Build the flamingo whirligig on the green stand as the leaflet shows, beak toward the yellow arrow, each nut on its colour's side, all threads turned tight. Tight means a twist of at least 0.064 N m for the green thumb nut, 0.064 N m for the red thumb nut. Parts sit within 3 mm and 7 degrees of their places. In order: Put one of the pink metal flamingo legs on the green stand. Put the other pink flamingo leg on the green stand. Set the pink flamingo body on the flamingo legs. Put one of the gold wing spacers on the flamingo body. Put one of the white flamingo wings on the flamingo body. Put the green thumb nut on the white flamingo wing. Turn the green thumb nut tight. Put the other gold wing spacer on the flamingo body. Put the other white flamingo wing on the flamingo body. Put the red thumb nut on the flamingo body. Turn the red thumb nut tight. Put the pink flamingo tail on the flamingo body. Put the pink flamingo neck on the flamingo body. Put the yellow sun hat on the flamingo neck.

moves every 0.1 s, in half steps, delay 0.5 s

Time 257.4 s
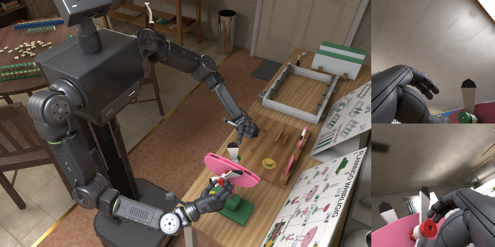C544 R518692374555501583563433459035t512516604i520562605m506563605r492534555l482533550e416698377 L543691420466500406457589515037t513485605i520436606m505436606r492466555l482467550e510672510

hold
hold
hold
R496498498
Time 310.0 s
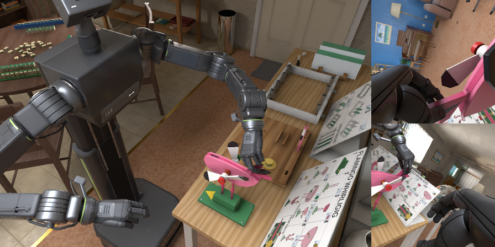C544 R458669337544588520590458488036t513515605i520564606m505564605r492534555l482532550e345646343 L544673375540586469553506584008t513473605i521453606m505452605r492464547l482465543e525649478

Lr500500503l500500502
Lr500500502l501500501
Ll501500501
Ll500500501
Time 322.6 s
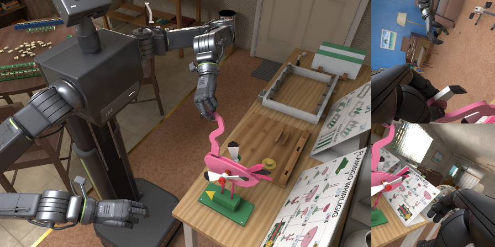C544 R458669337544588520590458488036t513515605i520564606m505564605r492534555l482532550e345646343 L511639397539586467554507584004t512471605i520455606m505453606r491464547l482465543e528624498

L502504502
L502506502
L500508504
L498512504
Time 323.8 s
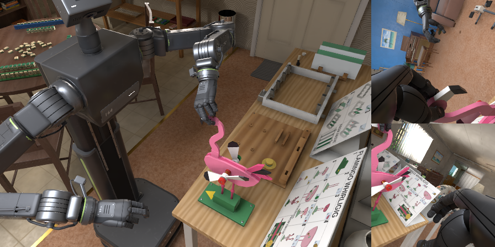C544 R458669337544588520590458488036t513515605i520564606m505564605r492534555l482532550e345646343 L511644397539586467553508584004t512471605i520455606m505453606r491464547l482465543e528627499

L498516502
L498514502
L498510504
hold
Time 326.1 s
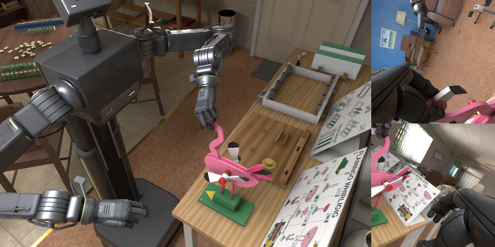C544 R458669337544588520590458488036t513515605i520564606m505564605r492534555l482532550e345646343 L511649397539586467553508584007t512473605i521454606m505452606r491464547l482465543e528630500

Li500499499r500502505l500501502
Lt501498499i500500499r500501503l501502504
Lr500503504l500500503
Lr500501503
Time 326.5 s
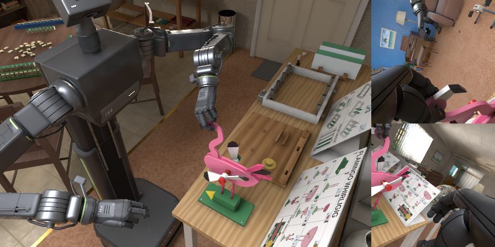C544 R458669337544588520590458488036t513515605i520564606m505564605r492534555l482532550e345646343 L511649397539586467553508584010t512474605i521452606m505450606r491464547l482465543e528630500

Lm501500499l500500501
Ll500500501
Lr500500501
Lt500497499i500502499m500502499r500500502l501501502
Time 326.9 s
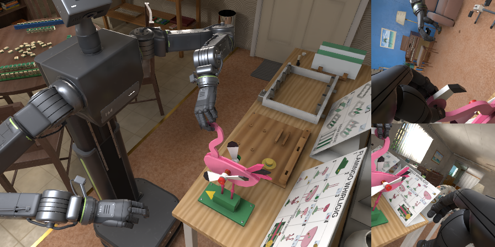C544 R458669337544588520590458488036t513515605i520564606m505564605r492534555l482532550e345646343 L511649397539586467553508584009t513472605i520450605m505450606r491465551l482467546e528630500

Lt501490497i499505498m499505498r500499500l501501500
Lt500499500i500501500m500501500r500499501l501501501
Lt500494498i499502499m500503499r500499499l500500499
Lt501488496i499505498m500505497r500500498l500500498
Lt501486495i499507498m499507497l501500498
Lr500500498l501500498
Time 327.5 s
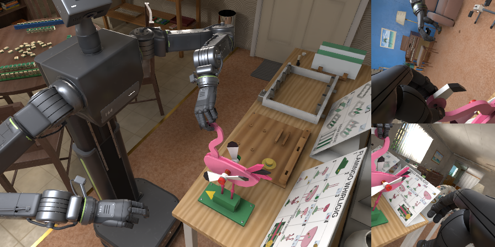C544 R458669337544588520590458488036t513515605i520564606m505564605r492534555l482532550e345646343 L511649397539586467553508584007t513470604i520451605m505451605r492467555l482467549e528630500

L498498504r500500498l501499498
Lr500500498l500500498
Lt501490497i499505498m500505498r500500498l500500498
Lt501492498i499504499m500504499r500500498l500500498
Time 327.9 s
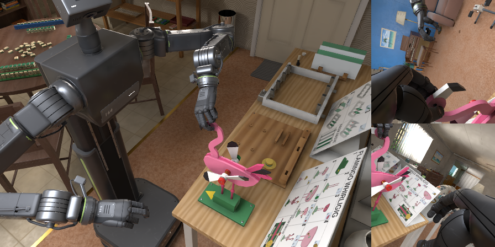C544 R458669337544588520590458488036t513515605i520564606m505564605r492534555l482532550e345646343 L511649397539586467553508584005t513469603i519452604m505451604r492466553l482467548e528630500

Lt501494498i499503499m500503499r500500498
Lt501495498i500502499m500502499r500499498l500499499
Lt500497499i500501499m500501499
Lt500499500i500501500m500501500r500500501
Lt500500501i500500501m500500501l500501501
Lt500501500i500499500m500499500
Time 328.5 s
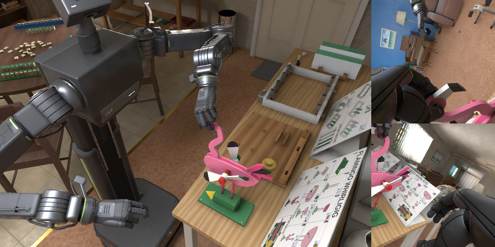C544 R458669337544588520590458488036t513515605i520564606m505564605r492534555l482532550e345646343 L511649397539586467553508584006t513470604i519452605m505451605r492466549l482467544e528630500

Lt500501500i500498500m500498500
Lt500502499i500497499m500497499
Lt500505500i500494500m500495500
Lt500506500i500494500m500494500r500500502l500500502
Lr500500504l500500503
hold
Lr500500503l501501502
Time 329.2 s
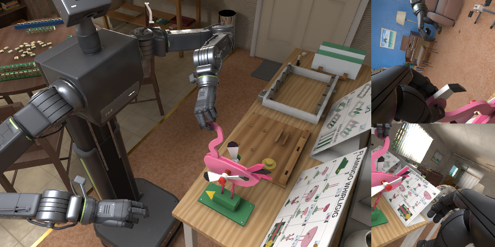C544 R458669337544588520590458488036t513515605i520564606m505564605r492534555l482532550e345646343 L511649397539586467553508584009t512472604i520451605m505450605r492466550l482467545e528630500

Ll500500501
Lr500500502l500500501
Ll500500501
hold
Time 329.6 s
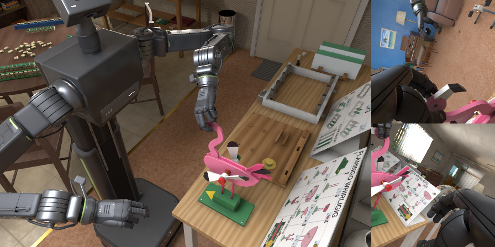C544 R458669337544588520590458488036t513515605i520564606m505564605r492534555l482532550e345646343 L511649397539586467553508584021t512477604i520444605m505444605r492466553l482467547e528630500

Ll500500501
hold
L493488508t500506500i500494500m500495500
L485468515t500510500i500490500m500490500
L484442525500496504500
L496420532497490508500
L520416537495480516500i500498500
L547430541495470522500
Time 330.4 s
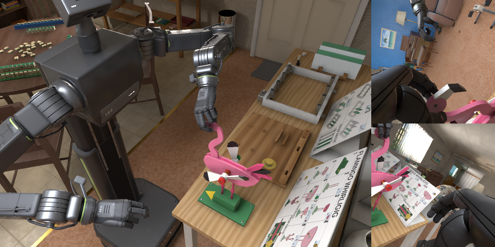C544 R458669337544588520590458488036t513515605i520564606m505564605r492534555l482532550e345646343 L511649398539586467553508584024t512479604i520443605m505442605r492466556l482467550e528630500

L573466543496464526500
L589514544500464526500e484508555
L597558543502466524500
L594590538507470522500
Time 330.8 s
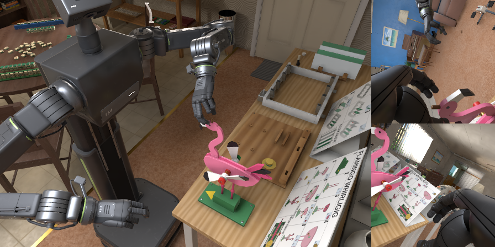C544 R458669337544588520590458488036t513515605i520564606m505564605r492534555l482532550e345646343 L510638402537587468549511586041t512487604i520434605m505433605r492466556l482467550e528625502

L586606536507472518500
L580614533509476517500
L574618533509478515500
L572620535509478513500
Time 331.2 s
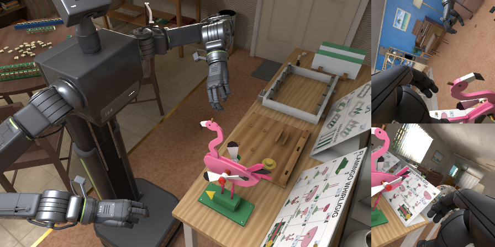C544 R458669337544588520590458488036t513515605i520564606m505564605r492534555l482532550e345646343 L523637408530592474530517594042t512488604i520434605m505433605r492466556l482467550e525625511

L572620535509478513500
L572620535507478513500
L574620533507478513500e494530504
L576618533505476512500e496528498
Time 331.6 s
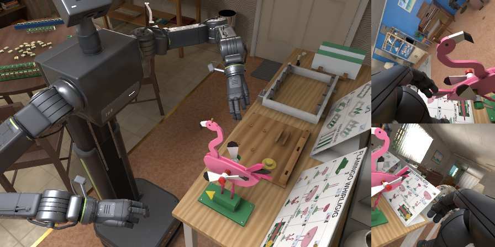C544 R458669337544588520590458488036t513515605i520564606m505564605r492534555l482532550e345646343 L536655413523595481514516598042t512488604i520434605m505433605r492466556l482467550e523632516

L578618531505474510500
L580616531503472510500
L582614530503472510500
L582614530503470512500
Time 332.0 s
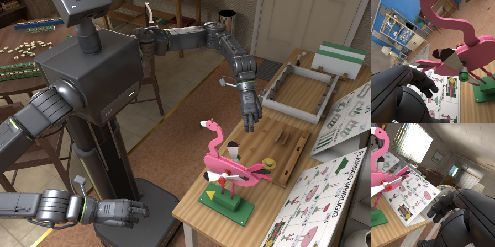C544 R458669337544588520590458488036t513515605i520564606m505564605r492534555l482532550e345646343 L546672418518598487503512599042t512488604i520434605m505433605r492466556l482467550e522637518

L580616529503468512500
L574620529503466512500
L566624532505466512500
L554626534505468512500
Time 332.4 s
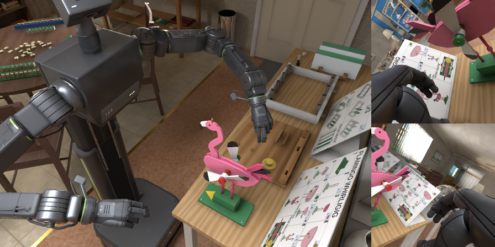C544 R458669337544588520590458488036t513515605i520564606m505564605r492534555l482532550e345646343 L561693424512599493486509599042t512488604i520434605m505433605r492466556l482467550e521643516

L540622531505472510500e498548446
L525608522504480506500
L511582511
L504550504
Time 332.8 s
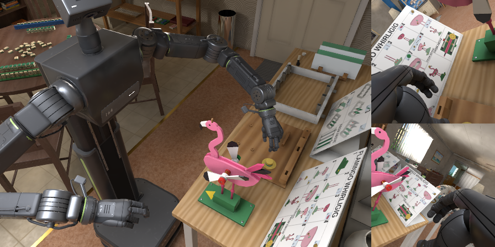C544 R458669337544588520590458488036t513515605i520564606m505564605r492534555l482532550e345646343 L573713429505600496469505595042t512488604i520434605m505433605r492466556l482467550e521651510

hold
L498506500500500500500
hold
hold
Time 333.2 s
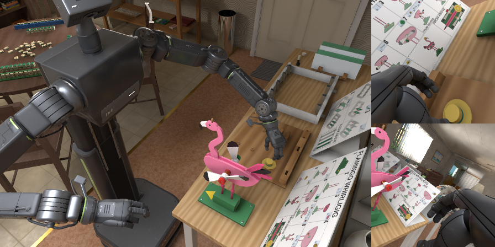C544 R458669337544588520590458488036t513515605i520564606m505564605r492534555l482532550e345646343 L578731433499600499457501590042t512488604i520434605m505433605r492466556l482467550e520658502

hold
hold
hold
L500498500
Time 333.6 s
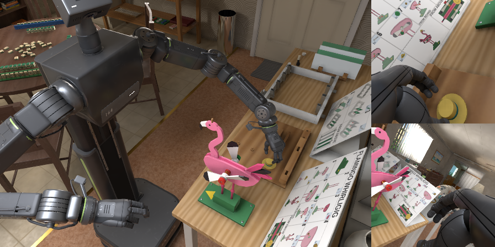C544 R458669337544588520590458488036t513515605i520564606m505564605r492534555l482532550e345646343 L578734433500600499457501590042t512488604i520434605m505433605r492466556l482467550e520660501

hold
hold
L498498500
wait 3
L498510502
L498524500
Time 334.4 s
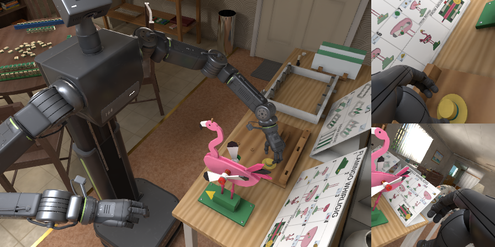C544 R458669337544588520590458488036t513515605i520564606m505564605r492534555l482532550e345646343 L578734432500600499457501590042t512488604i520434605m505433605r492466556l482467550e520660500

L498534500
L498534500502498498500
L498528500
L498520500
L498512502500500500500
hold
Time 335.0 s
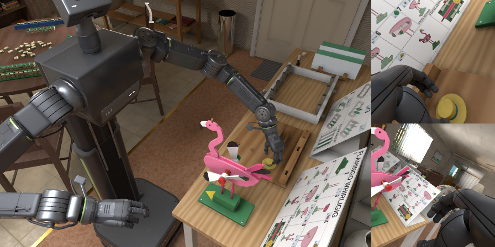C544 R458669337544588520590458488036t513515605i520564606m505564605r492534555l482532550e345646343 L578736432499600499457501590042t512488604i520434605m505433605r492466556l482467550e520662499

hold
hold
hold
Lt500494500i500505500m500505500
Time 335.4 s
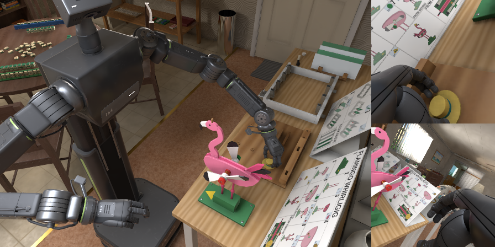C544 R458669337544588520590458488036t513515605i520564606m505564605r492534555l482532550e345646343 L578741432500600500456500590042t512488604i520434605m505433605r492466556l482467550e519664496

hold
Li500505500m500505500
Lt500496500i500504500m500505500
Lt500497500i500504500m500505500
Lt500497500i500504500m500505500
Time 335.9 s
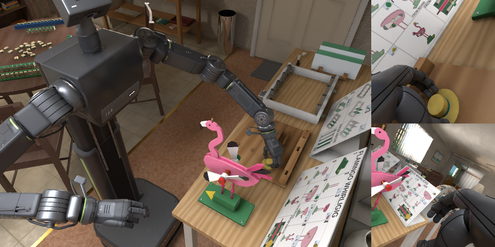C544 R458669337544588520590458488036t513515605i520564606m505564605r492534555l482532550e345646343 L578741432500600500456500590040t512487604i520434605m505434605r492466556l482467550e519664496

Lt500496500i500504500m500505500
Lt500501500i500505500m500501500
Lt500498500i500501500m500501500
Lt501492498i500502499m500503498r500500498l501500499
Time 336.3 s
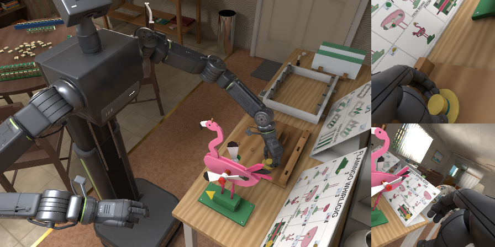C544 R458669337544588520590458488036t513515605i520564606m505564605r492534555l482532550e345646343 L578741432500600500456500590028t512481604i520441605m505441605r492466556l482467550e519664496

Lt501489498m500504498l501500498
Li499503499r500500497
Li499505499m500505498l501500498
Lr500500498l501500498
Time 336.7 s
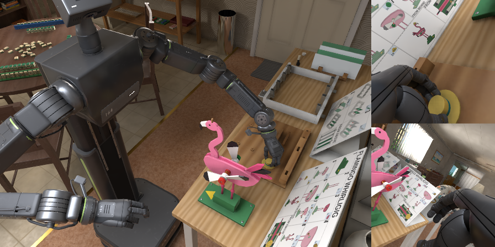C544 R458669337544588520590458488036t513515605i520564606m505564605r492534555l482532550e345646343 L578741432500600500456500590026t512482605i520444606m505443606r492466556l482467550e519664496

Lr500500498
hold
Lm500505499r500500498l500500498
hold
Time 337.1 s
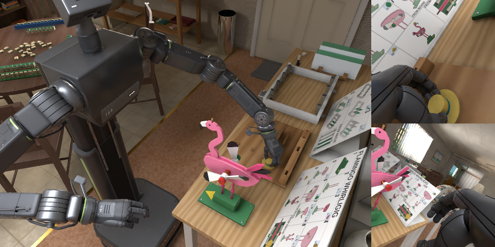C544 R458669337544588520590458488036t513515605i520564606m505564605r492534555l482532550e345646343 L578741432500600500456500590024t513479604i520443605m505443605r492466553l482467548e519664496

L498494500r500500498
L498474500
L498448500t500491498r499499498l500499499
L492416493498506500500
L485392487496510502500
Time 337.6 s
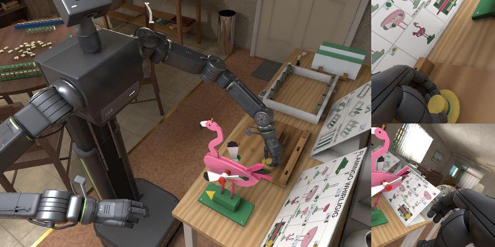C544 R458669337544588520590458488036t513515605i520564606m505564605r492534555l482532550e345646343 L578741432500600500456500590024t513479604i520443605m505443605r492466551l483467545e519664496

L474376476496516502500e517442539
L464368472496520504500r500499499l500499499e516442535
L452368467496524504500e514442531
L446370466496524504500
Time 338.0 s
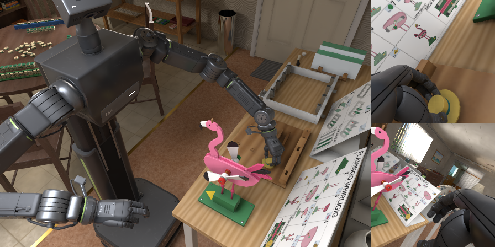C544 R458669337544588520590458488036t513515605i520564606m505564605r492534555l482532550e345646343 L578737432500600500456500590024t513479604i520443605m505444605r492466549l482467544e520661500

L440372466496524504500
L436374466496524504500
L432374465496522504500
L432376465496522504500
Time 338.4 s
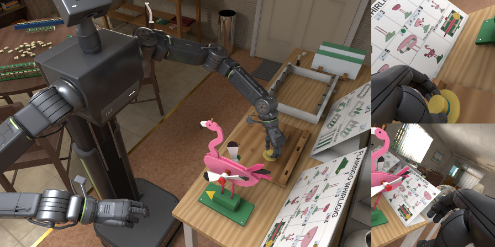C544 R458669337544588520590458488036t513515605i520564606m505564605r492534555l482532550e345646343 L574718428499600498464502593024t512479604i520443605m505444605r491465548l482466543e522652506

L430376467496520504500
L432376467496520502500e508460497
L432374469494518502500e508456497
L432374469494518502500e509456493
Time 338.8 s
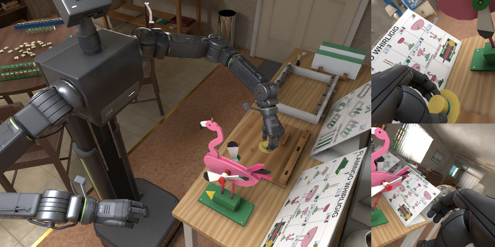C544 R458669337544588520590458488036t513515605i520564606m505564605r492534555l482532550e345646343 L566700423498600496475503597024t512479604i520443605m505444605r492465547l482465543e523646509

L432374471492518501500e509458489
L432374471492516501500
L430376471492516499500
L428378471492516499500
